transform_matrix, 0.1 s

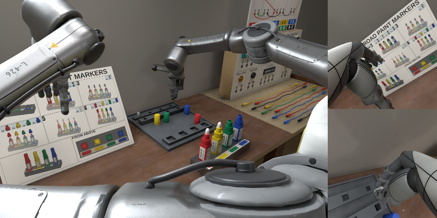R 847 -327 77, 1 0 -100, 64 -77 1, 3, tips 17 40 134, 26 59 135, 7 60 135, -11 44 67. L 635 228 274, 0 0 -100, -100 0 0, 104, tips 9 10 133, 25 -112 135, 7 -113 135, -11 -113 131. Base. Camera 41 371 530, 70 -56 -44, -61 -79 3
right matrix: 0.767 0.642 0.008 0.847 0.642 -0.767 0.000 -0.327 0.006 0.005 -1.000 0.077; gripper: 0.003; thumb: 0.017 0.040 0.134; index: 0.026 0.059 0.135; middle: 0.007 0.060 0.135; ring: -0.011 0.044 0.067
left matrix: 0.000 -1.000 -0.003 0.635 -1.000 0.000 0.000 0.228 0.000 0.003 -1.000 0.274; gripper: 0.104; thumb: 0.009 0.010 0.133; index: 0.025 -0.112 0.135; middle: 0.007 -0.113 0.135; ring: -0.011 -0.113 0.131
base: 0.000 0.000 0.000

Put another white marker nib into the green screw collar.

right matrix: 0.849 0.529 -0.001 0.803 0.529 -0.849 -0.006 -0.320 -0.004 0.004 -1.000 0.108; gripper: 0.000; thumb: 0.018 0.049 0.131; index: 0.025 0.055 0.134; middle: 0.006 0.055 0.133; ring: -0.011 0.045 0.064
left matrix: 0.000 -1.000 -0.001 0.635 -1.000 0.000 0.000 0.228 0.000 0.001 -1.000 0.274
